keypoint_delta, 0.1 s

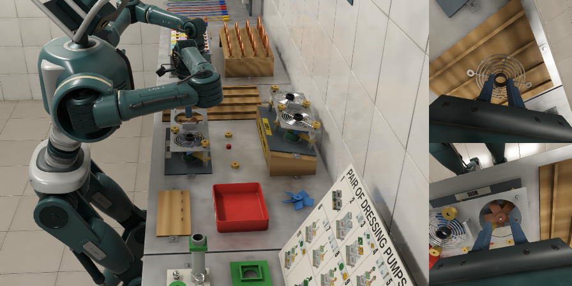R -85 837 1629, 1 100 -1, -6 1 100, 38. L -69 850 1877, -1 100 1, -75 -1 67, 27. Base. Camera 942, 0 51 86, 100 0 0

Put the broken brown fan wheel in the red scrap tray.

R501508500500500500500500500 L500500500520500482480499517
